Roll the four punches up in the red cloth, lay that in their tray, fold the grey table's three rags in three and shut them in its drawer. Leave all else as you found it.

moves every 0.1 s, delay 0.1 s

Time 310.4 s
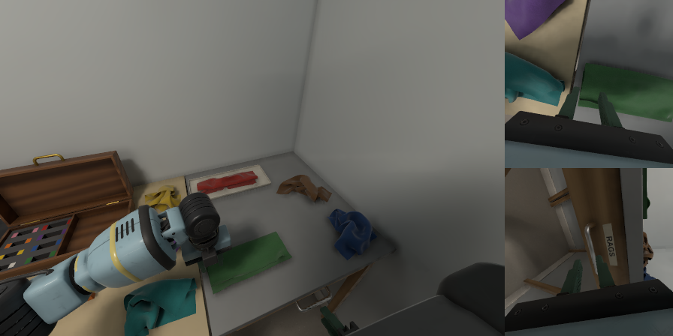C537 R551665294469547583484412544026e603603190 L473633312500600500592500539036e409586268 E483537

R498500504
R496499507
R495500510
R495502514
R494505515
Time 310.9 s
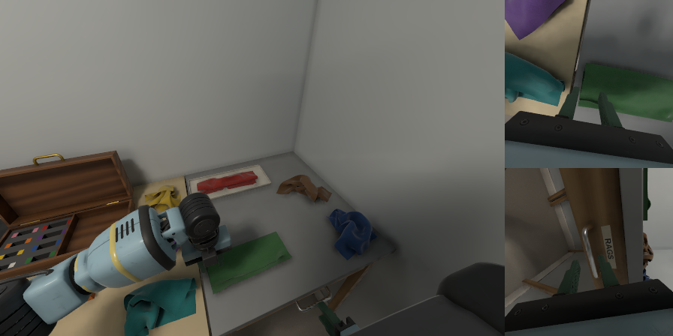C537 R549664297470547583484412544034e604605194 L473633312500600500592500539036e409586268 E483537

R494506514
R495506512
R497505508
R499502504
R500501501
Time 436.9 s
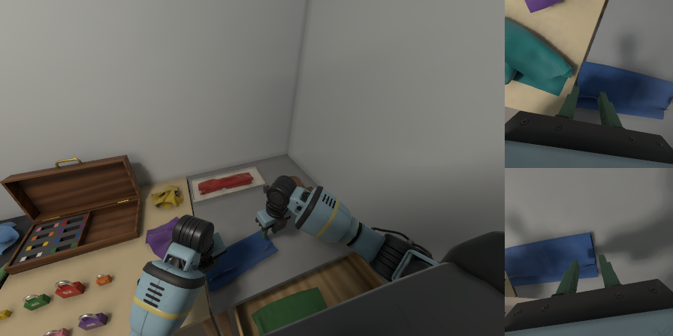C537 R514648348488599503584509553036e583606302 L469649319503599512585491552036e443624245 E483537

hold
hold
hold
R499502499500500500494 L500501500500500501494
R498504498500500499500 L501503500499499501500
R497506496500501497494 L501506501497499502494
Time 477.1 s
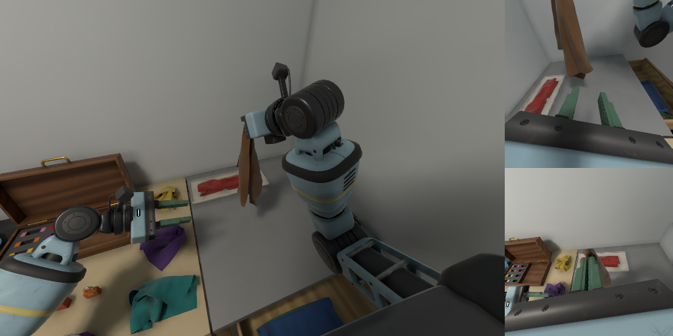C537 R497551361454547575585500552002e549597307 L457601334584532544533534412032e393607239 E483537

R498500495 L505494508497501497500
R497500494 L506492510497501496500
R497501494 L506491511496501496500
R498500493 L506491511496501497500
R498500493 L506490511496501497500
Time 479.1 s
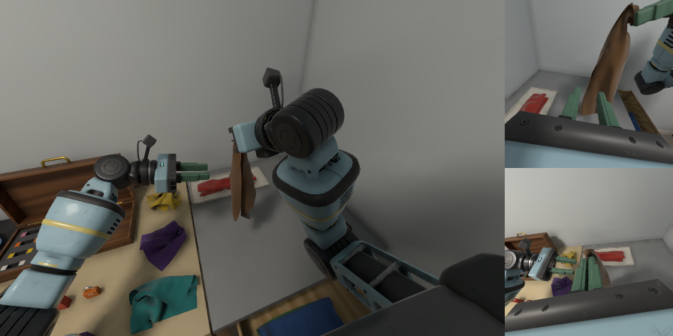C537 R492552349454547575585500552002e544598305 L469584355593521531532501405030e408594265 E483537

hold
R500500500
hold
hold
hold
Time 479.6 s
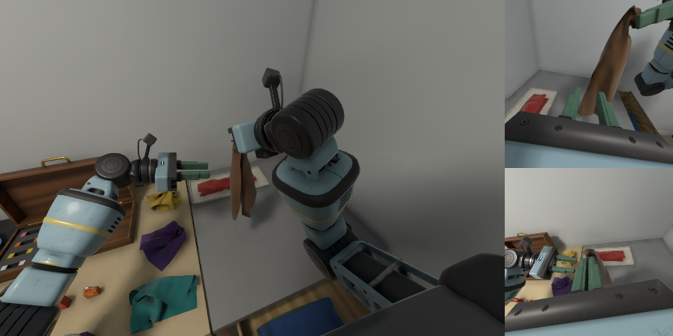C537 R492552348454547575585500552002e544598305 L469583356593521531532501405030e408593265 E483537

hold
hold
hold
hold
hold
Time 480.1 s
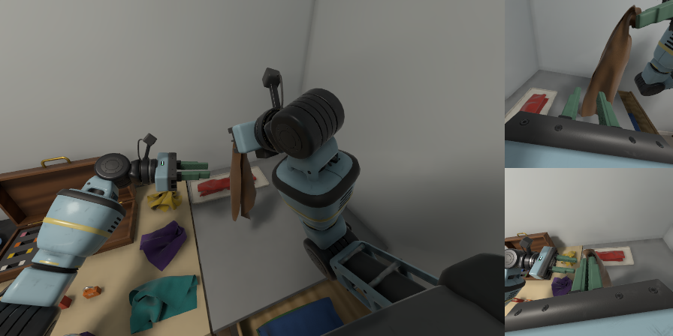C537 R492552348454547575585500552002e544598305 L469583356593521531532501405030e408593265 E483537

hold
hold
hold
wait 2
R500500501500498500500
R500500502500495500500
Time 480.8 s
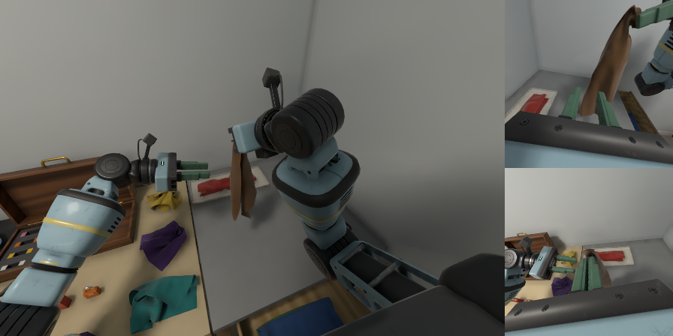C537 R492552348454547575585500553002e544598305 L469583356593521531532501405030e408593265 E483537

R501500503500493500500
R502500503500491501500
R502500503500490501500
R502500503500489500500
R502500504500489500500
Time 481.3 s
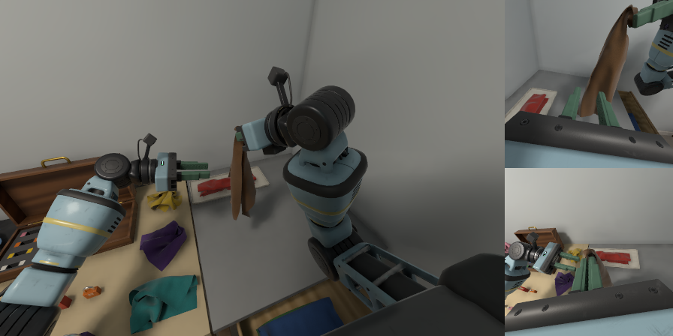C537 R493551350443547567576500565002e546599305 L469583356593521531532501405030e408593265 E483537

R502500504500490500500e516498505
R502500503500490500500e522496507
R502500503500489500500
R502500503500489501500
R502500503500490500500
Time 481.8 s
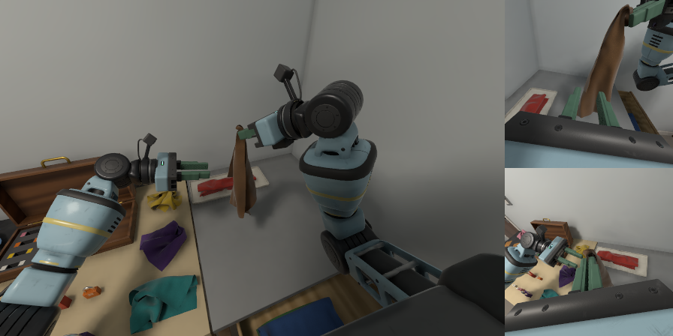C537 R494551352431547555562500579002e554598307 L469583356593521531532501405030e408593265 E483537

R502500503500490500500
R502500504500490500500e514495504
R502500503500489500500e521493506
R503499503500489500500
R503500503500490501500
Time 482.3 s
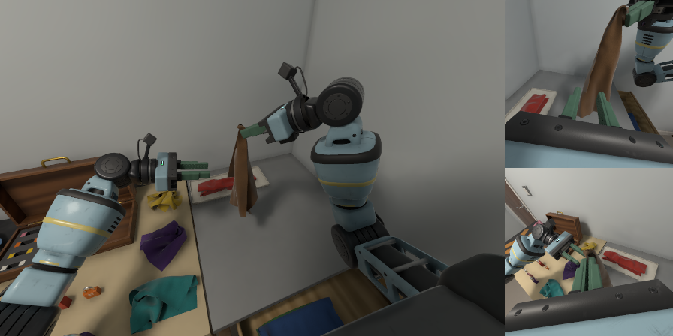C537 R495552353422547540546500589002e560596309 L469583356593521531532501405030e408593265 E483537

R502500502500491500500
R502501502500492500500
R501500502500494500500
R501500501500497500500
R501499500500499500500
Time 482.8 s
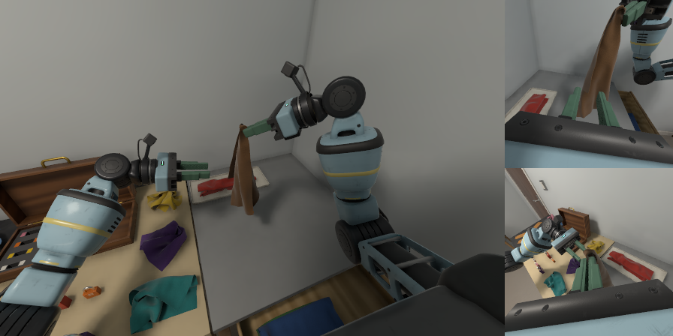C537 R496552355416547528532500595002e562595310 L469583356593521531532501405030e408593265 E483537

R500500500
hold
hold
hold
hold
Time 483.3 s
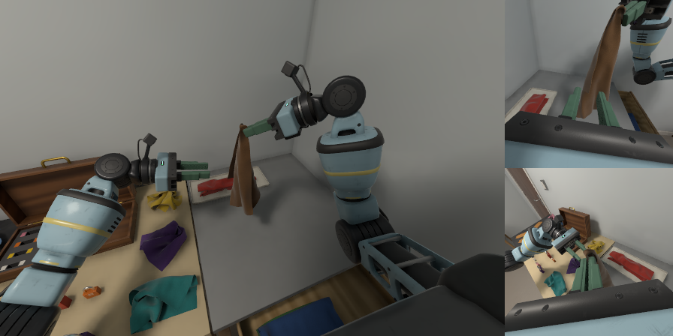C537 R496552355416547528532500595002e562595310 L469583356593521531532501405030e408593265 E483537

hold
hold
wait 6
L501500500500499500494
L502501500500497500500
L505502500500494500500
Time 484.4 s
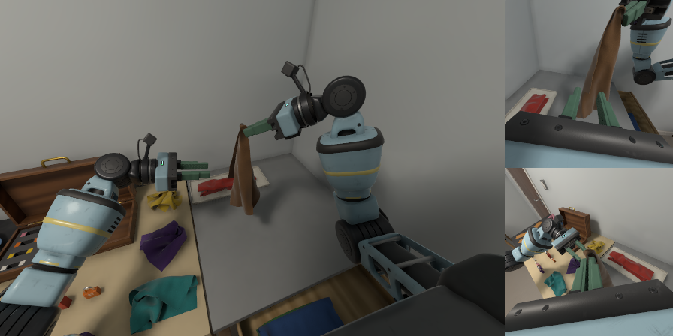C537 R496552355416547528532500595002e562595310 L469583356593521531532501405029e408593265 E483537

L508503501500492500500
L510504501500490500500
L510505501500489500500
L510505501500488500500
L510505502500488500500
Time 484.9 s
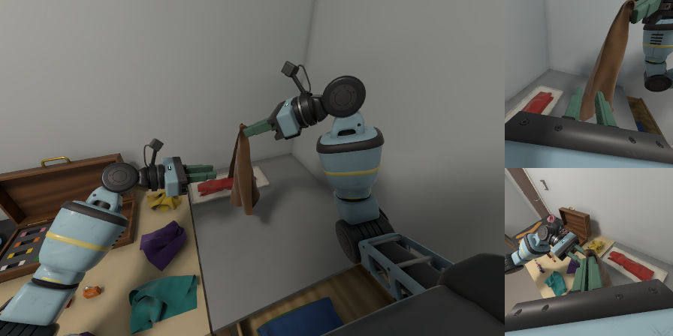C537 R496552355416547528532500595002e562595310 L473585356587521545546500411024e408599261 E483537

L510505503500491499500
L510503504500494499500
L510503505500496500500
L509502506
L506502504
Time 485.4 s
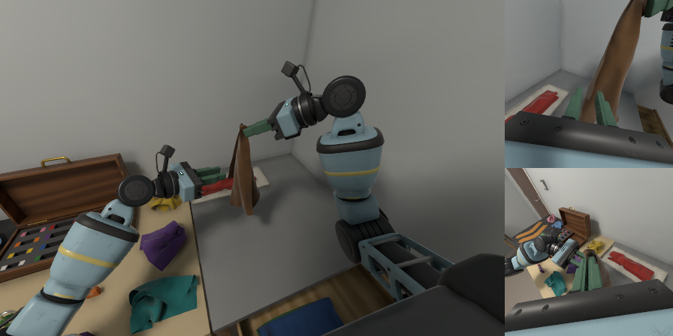C537 R496552355416547528532500595002e562595310 L479587358579521558559500419024e409602258 E483537

L503500502
L501500501
hold
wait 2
L501501501
L503501502
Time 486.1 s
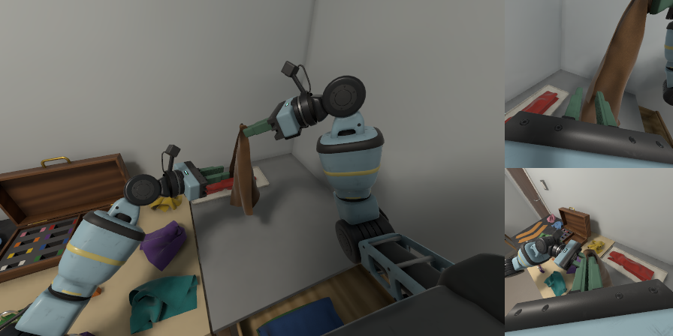C537 R496552355416547528532500595002e562595310 L481587359579521558560500420024e411602260 E483537

L505501504
L506501505
L506502505
L506502504
L506502504
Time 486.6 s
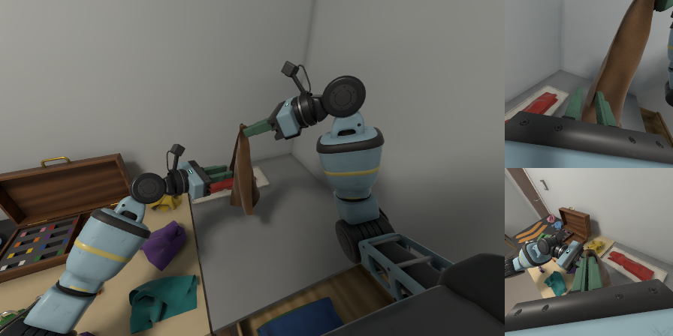C537 R496552355416547528532500595002e562595310 L483588361579521558559500420024e413602261 E483537

L506501504
L505501504
L503501503
L502501502
hold
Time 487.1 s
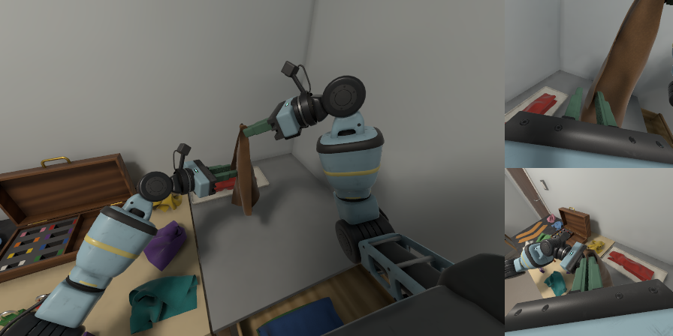C537 R496552355416547528532500595002e562595310 L486589363579521558559500420024e416601263 E483537

hold
hold
hold
hold
hold
